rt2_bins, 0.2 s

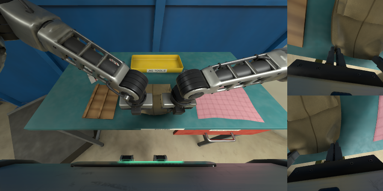R 308 -119 911, 17 0 -99, 1 -100 0, 3. L 307 25 911, 17 0 -99, 1 -100 0, 8. Base. Head 0 55. Camera 112 0 1298, 57 0 -82, 0 -100 0

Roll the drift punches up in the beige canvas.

0 139 127 145 128 132 128 242 139 129 145 128 135 128 239 128 128 128 128 128
